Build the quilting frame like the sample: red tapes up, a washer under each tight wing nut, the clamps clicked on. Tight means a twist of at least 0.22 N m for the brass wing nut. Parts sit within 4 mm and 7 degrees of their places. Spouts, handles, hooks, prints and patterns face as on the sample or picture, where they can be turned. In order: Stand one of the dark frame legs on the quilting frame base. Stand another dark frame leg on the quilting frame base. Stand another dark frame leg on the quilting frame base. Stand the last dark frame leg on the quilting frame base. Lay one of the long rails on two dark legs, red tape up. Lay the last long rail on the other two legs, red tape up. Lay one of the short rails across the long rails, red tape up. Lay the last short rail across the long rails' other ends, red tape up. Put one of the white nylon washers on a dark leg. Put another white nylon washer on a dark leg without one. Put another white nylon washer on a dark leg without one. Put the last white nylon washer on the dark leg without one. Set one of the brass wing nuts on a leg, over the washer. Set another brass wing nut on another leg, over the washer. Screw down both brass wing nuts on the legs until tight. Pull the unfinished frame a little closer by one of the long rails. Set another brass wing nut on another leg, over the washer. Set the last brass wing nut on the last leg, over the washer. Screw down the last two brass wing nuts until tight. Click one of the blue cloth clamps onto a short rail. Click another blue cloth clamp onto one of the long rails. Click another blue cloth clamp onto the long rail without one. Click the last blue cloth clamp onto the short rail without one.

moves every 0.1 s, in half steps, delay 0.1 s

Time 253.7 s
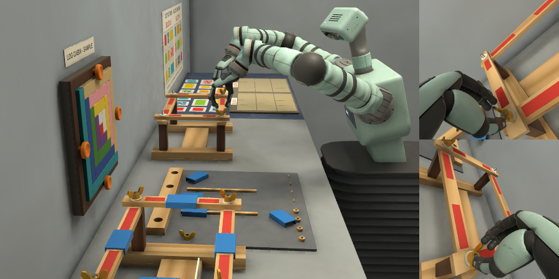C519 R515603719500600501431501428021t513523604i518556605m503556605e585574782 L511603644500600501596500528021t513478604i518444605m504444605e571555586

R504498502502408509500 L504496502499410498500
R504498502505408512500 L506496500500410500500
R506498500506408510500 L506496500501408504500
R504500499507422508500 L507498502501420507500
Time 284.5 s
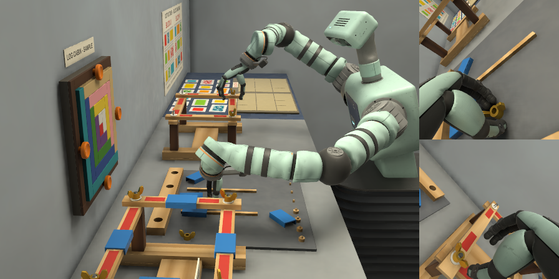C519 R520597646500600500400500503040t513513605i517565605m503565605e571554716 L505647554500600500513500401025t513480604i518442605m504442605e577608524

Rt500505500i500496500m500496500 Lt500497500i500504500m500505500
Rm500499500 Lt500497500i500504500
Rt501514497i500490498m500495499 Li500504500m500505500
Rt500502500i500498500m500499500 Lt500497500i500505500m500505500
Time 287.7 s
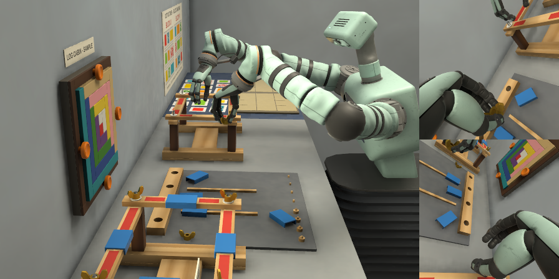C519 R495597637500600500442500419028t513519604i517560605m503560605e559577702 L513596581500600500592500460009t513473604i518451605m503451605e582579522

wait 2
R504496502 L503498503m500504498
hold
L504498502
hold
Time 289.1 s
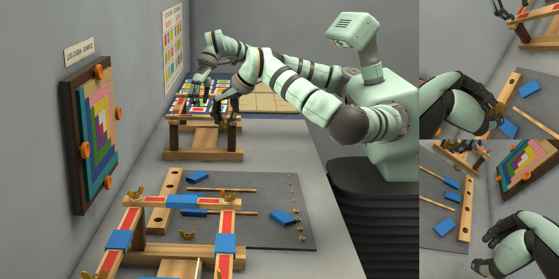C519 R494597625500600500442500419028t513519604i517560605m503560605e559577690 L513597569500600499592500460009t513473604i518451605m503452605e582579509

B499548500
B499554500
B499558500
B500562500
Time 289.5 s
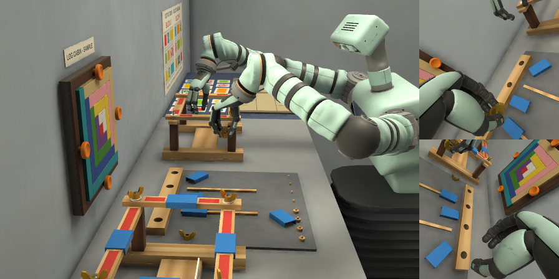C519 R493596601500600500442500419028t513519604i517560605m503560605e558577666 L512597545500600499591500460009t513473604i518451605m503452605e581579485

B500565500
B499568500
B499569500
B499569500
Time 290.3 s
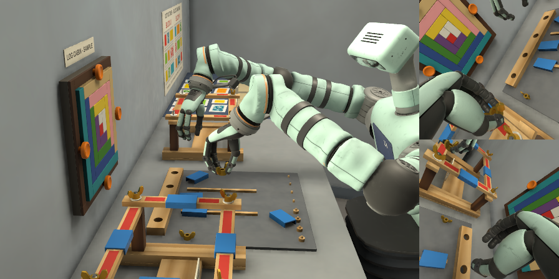C519 R490597541500600500442500419028t513519604i517560605m503560605e555577607 L509597485500600500591500460009t513473604i518451605m503452605e578579426

B500554500
B499549500
B499543500
B499536500
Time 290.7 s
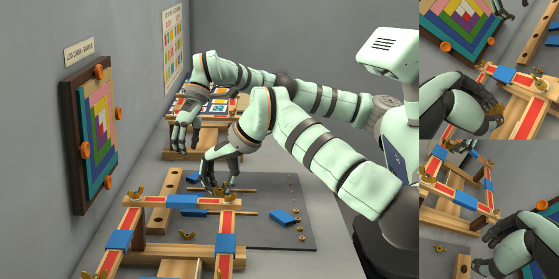C519 R489597519500600500442500419028t513519604i517560605m503560605e553577585 L507597463500600500591500460009t513473604i518451605m503452605e576579404

B500528500
B500520500
B500513500
hold
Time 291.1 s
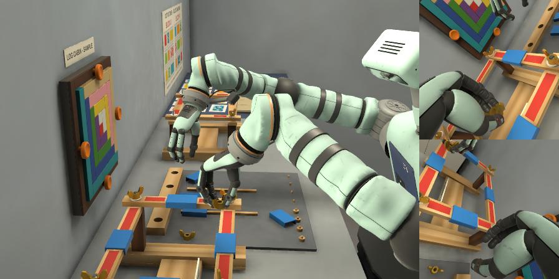C519 R489597509500600500442500419028t513519604i517560605m503560605e553577575 L507597453500600500591500460009t513473604i518451605m503452605e576579394

hold
hold
hold
hold
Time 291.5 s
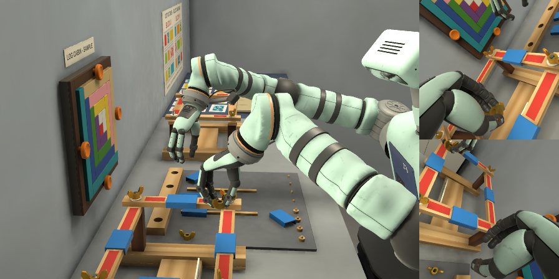C519 R489596510500600500442500419028t513519604i517560605m503560605e553577575 L507597454500600499591500460009t513473604i518451605m503452605e576579394

hold
hold
hold
hold
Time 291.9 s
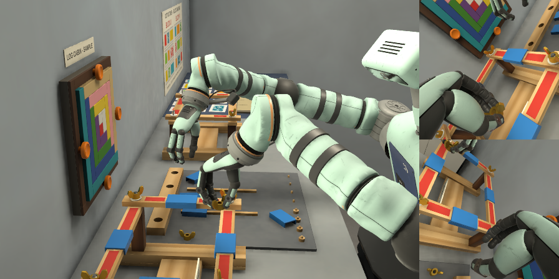C519 R489597509500600500442500419028t513519604i517560605m503560605e553577575 L507597453500600500591500460009t513473604i518451605m503452605e576579394

R504522502
R504548502
R503568503 Lt499491498
R501582504
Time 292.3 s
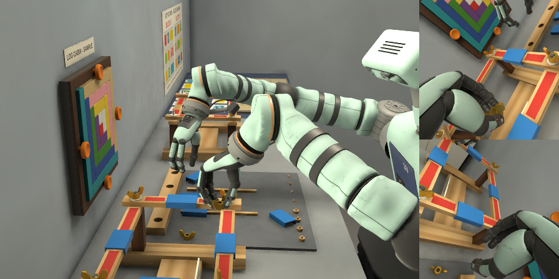C519 R489607509500600500442500419028t513519604i517560605m503560605e552583578 L507597453500600500591500460009t513473604i518451605m503452605e576579394

R503588503
R504588502
R503580500
R501570502
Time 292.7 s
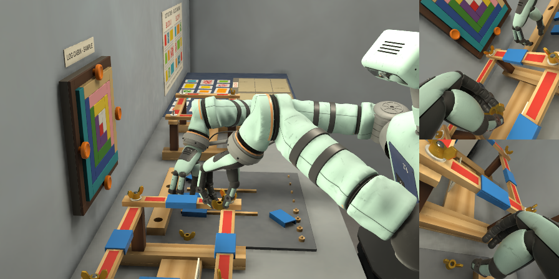C519 R489626509500600500442500419028t513519604i517560605m503560605e551594581 L507597453500600500591500460009t512473604i518451605m503451605e576579394

R503556503
R503540503
R503520503
hold
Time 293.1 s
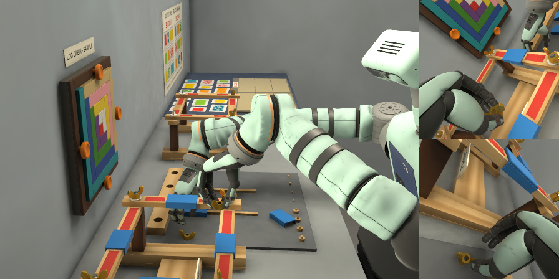C519 R488636509500600500442500419028t513519604i517560605m503560605e551600582 L507597453500600500591500460009t512473604i518451605m503451605e576579394

hold
hold
hold
R503522500500498500500e500510494 Lt501491497i499505499
R503548500500496500500
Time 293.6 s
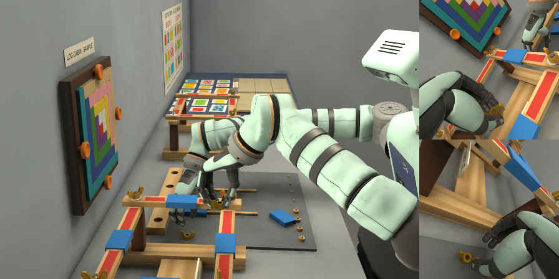C519 R489639509500600500442500418028t513519604i517560605m503560605e552600582 L507597453500600500591500460009t512473604i518451605m503451605e576579394

R503548500
R504538502
R504518502
hold
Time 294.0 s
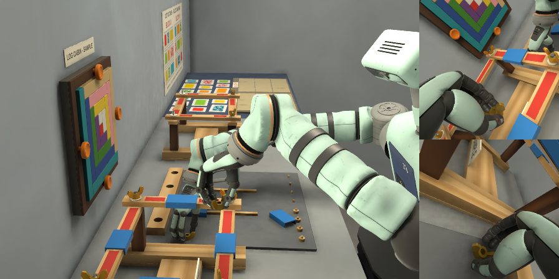C519 R489647509500600500443500418028t513519604i517560605m503560605e552605582 L507597453500600500591500460009t512472604i517451605m503451605e576579394

hold
R503498503
Rt500502500i500498500m500497500
Rt500504500i500496500m500495500
Rt500504500i500496500
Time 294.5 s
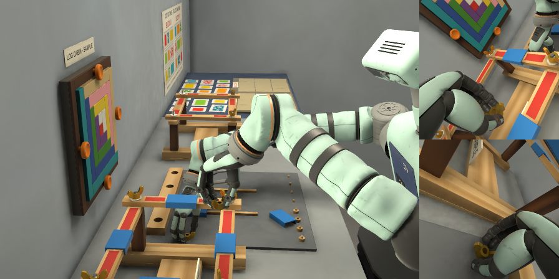C519 R489648509500600500443500418026t513520604i517559605m503559605e552605582 L507597453500600500591500460009t512472604i517451605m503451605e576579394

Rt500504500i500496500m500495500
Rt500504500i500496500m500495500
Ri500496500m500495500
Rt500503500i500495500m500495500
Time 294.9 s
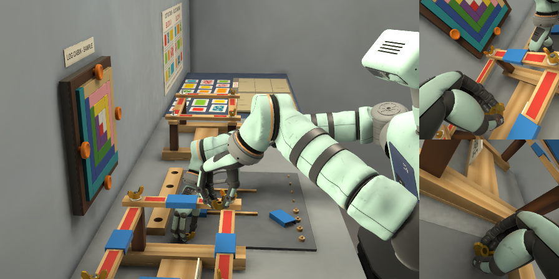C519 R489648509500600500443500418016t513525604i517554605m503552605e552605582 L507597453500600500591500460009t512472604i517451605m503451605e576579394

Rt500504500i500495500m500495500
Rt500504500i500495500
Rt500503499i500499499m500500499
Rt500507498i500497499m500499499
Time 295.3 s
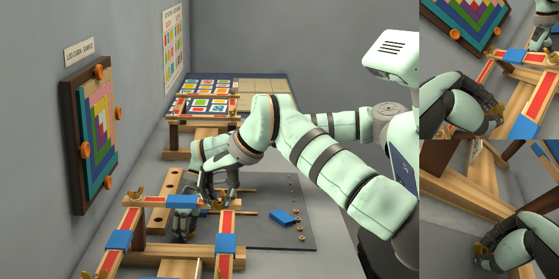C519 R489648509500600500443500418011t513526605i518550606m503549606e552605582 L507597453500600500591500460009t512472604i517451605m503451605e576579394

Rt501511496i500495497m500498498
R503492500
R503474500500504500500t501510497i500493498m500495498 L495496507
R503454503500512500500 L488496513
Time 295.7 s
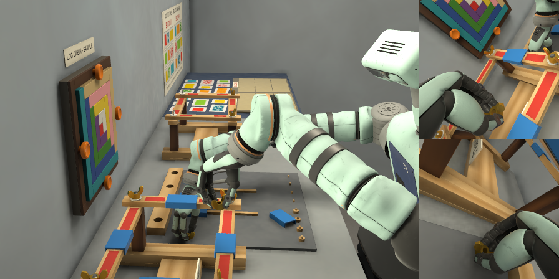C519 R489647509500600500443500418009t513529604i518550605m503550605e552604582 L507597453500600500591500460009t512472604i517451605m503451605e575579394

R502442506498522501500i499493498 L483496520
R502438506498532501500 L479496521
R501438510500536500500 L476496524
R498438515500536500500 L474496528
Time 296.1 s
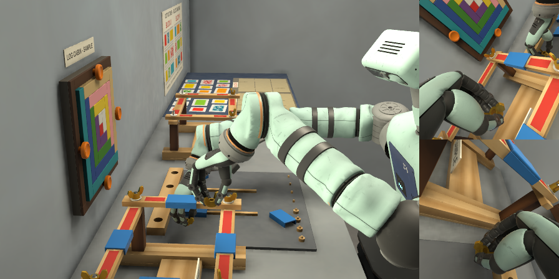C519 R488635510500600500428500431008t513528604i518549605m503549605e552595584 L502597457500600500591499460009t512472604i517451605m503451605e570580398

R496440522500538500500 L471496528
R494444529500538500500 L470496529
R490448535500536500500 L468496530
R492452539500536500500 L468496530
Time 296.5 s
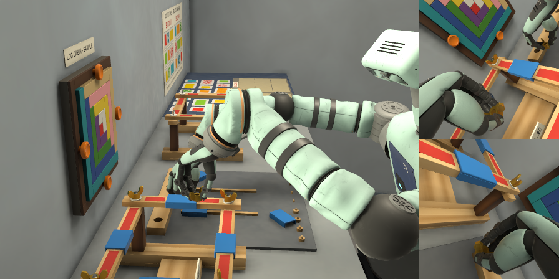C519 R486622515500600500411500454008t513528604i518549605m503549605e553586585 L495597463501600500591499459009t512472604i517451605m503451605e563581406

R490458543500536500500 L471496531501498502500
R488462547500536500500e506466500 L471498531
R485464550500538500500 L470496529
R486468552500538500500 L470496529
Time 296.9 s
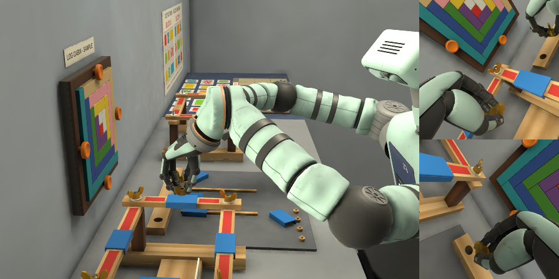C519 R483614525500600499402500481008t513528604i518549605m503549605e555578587 L487597470501600500592499460009t512472604i517451605m503451605e557581413

R486470552502536499500 L470498529
R485470550503536500500t499510497 L470496529
R486470552501536502500 L473496526
R486470552500536500500 L476496524498498501500
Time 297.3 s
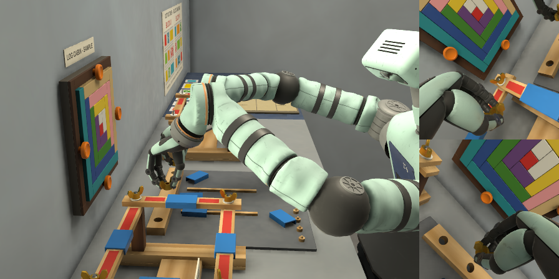C519 R479608536500600500400500510008t513528604i518549605m503549605e556573587 L479597476501600500592500460009t512472604i517451605m503451605e552581422

R486470552500538500500 L477496523
R486470552501536502500 L480496520
R486470552501536502500 L483496517
R485470550500536500500 L485496516
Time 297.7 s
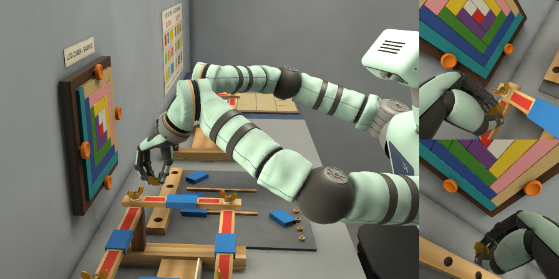C519 R475602548500600500407500537008t512528604i518549605m503549605e556569585 L474597480501600500592499461009t512472604i517451605m503451605e549580430

R487472546500534500500 L488496513
R492476539503530500500 L491496511
R497486524503518500500
hold
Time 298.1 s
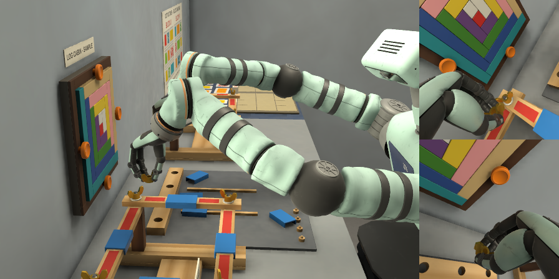C519 R472597557500600500419500559008t512528604i518549605m503549605e556568579 L470597483501600500592499461009t512472604i517451605m503451605e548580434

hold
hold
hold
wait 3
B500499500
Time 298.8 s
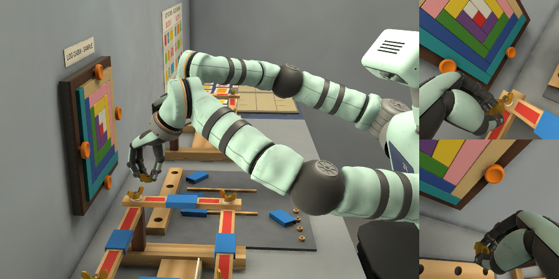C519 R472597557500600500419500559008t512528604i518549605m503549605e556568579 L470597483500600500592500461009t512472604i517451605m503451605e548580434

B500494500
R506498500 B501487500
Li500506497m501504499 B502480500
B502474500
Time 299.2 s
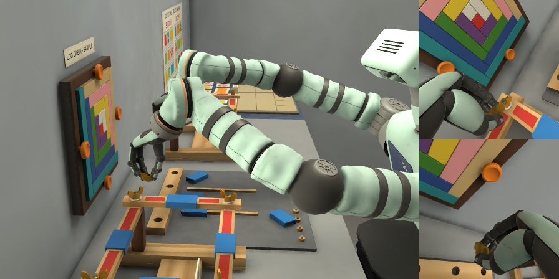C519 R472596562500600501419500559008t512528604i518549605m503549605e556568585 L470597487500600500592500461009t512472604i517451605m503451605e548580439

R504498507 B502468500
R505496503498500501500 B502462500
B503456500
B504451500
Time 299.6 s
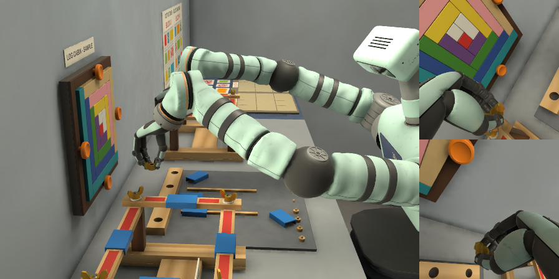C519 R472596579500600500419500559008t512528604i518549605m503549605e556568602 L471597504500600500592500461009t512473604i518451604m504451605e548580456

B504447500
B504443500
Rt501510497i500495498m501495498 B504439500
B504436501
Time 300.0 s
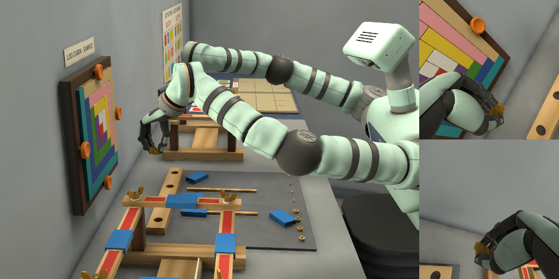C519 R471597604500600500419500559008t512528604i518549605m503549605e556568627 L470597530500600500592500461009t512473604i518451604m504451605e547580481

B504433501
B505431500
B505431500
B505430500
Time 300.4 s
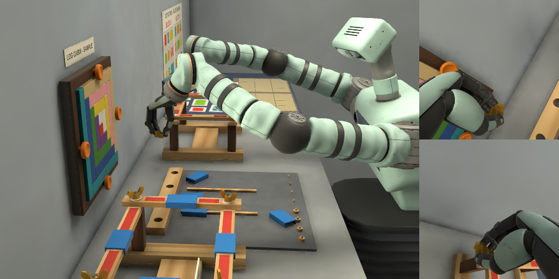C519 R471597635500600500419500559009t513528604i518549605m503549605e555568657 L470597561500600500592500461009t512473604i518451604m504451605e547580512

B505430500
B505430500
B504432500
B504434500
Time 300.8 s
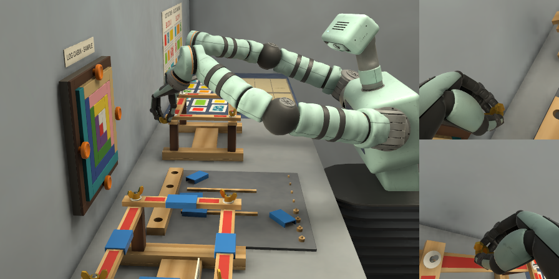C519 R471597667500600500419500559009t513528604i518549605m503549605e555568689 L470597592500600499592500461009t512473604i518451604m504451605e547580543

B504436500
B504440500
B504444500
Lt502491497i499505499m500504498 B504448500
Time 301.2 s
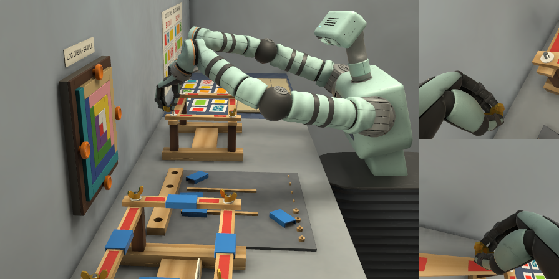C519 R471597694500600500419500559009t513528604i518549605m503549605e555568716 L470597620500600499592500461009t512473604i518451604m504451605e547580570

B504452500
B503457500
B502463500
B502469500
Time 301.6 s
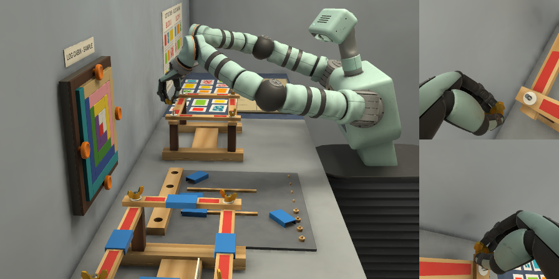C519 R470597714500600500419500559009t513528604i518549605m503549605e555568736 L469597640500600499592499461009t514472604i517450605m504451605e547580590

B502475500
B501482500
B501488500
hold
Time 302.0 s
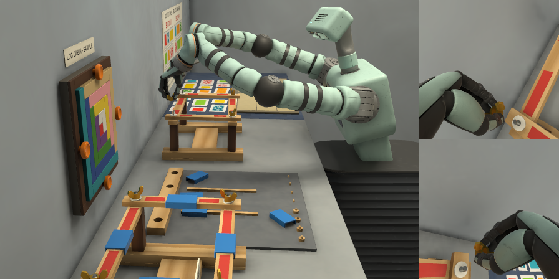C519 R470597723500600500419500559009t513528604i518549605m503549605e555568744 L469597648500600499592499461009t514472604i517450605m504451605e547580599

hold
hold
Rt502510497 Lt499492498
hold
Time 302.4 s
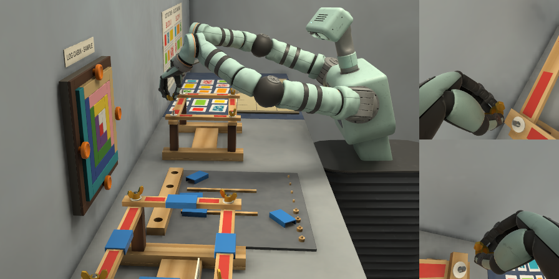C519 R470597722500600500419500559009t513528604i518549605m503549605e555568745 L469597647500600500592500461009t514472604i517450605m504451605e546580599

hold
R516498500500514500500 L510502499
R524500495500528500500 L515508495500498500500
R522510494500526500500 L512510495
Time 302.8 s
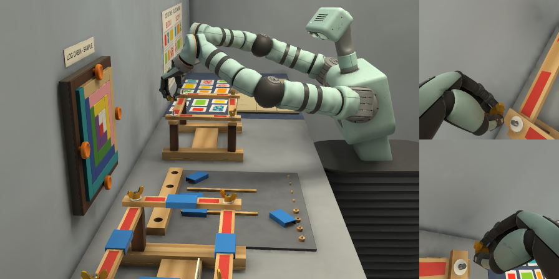C519 R472597722500600500426500567009t514528604i518550605m503549605e555567744 L470598647500600500592500462009t513473604i517451605m504451605e547581597

R516520497500516500500 L506512498
R508516501
L503500503
hold
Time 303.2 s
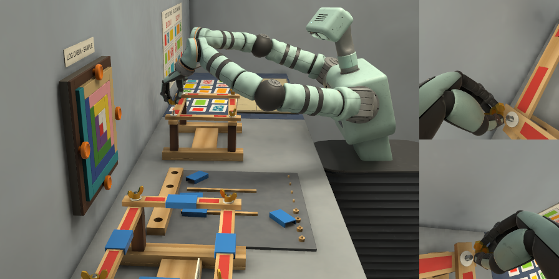C519 R474600721500600500431500572009t514528604i518550605m503549605e554568744 L471600647500600500593500462009t512473604i517451605m504451605e547582596

hold
hold
hold
R504516499 L504514499501500502500
R506530498502500499500 L504530499
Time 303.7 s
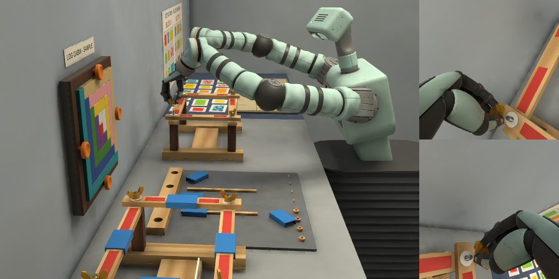C519 R474601721500600500431500572009t514528604i518550605m503549605e554569744 L471600647500600500593500462009t512473604i517451605m504451605e547583595

R504524499 L503524500
R506512500500500500500t499510497 L503510500
R507506502 L506506500
R504506502 L506506500
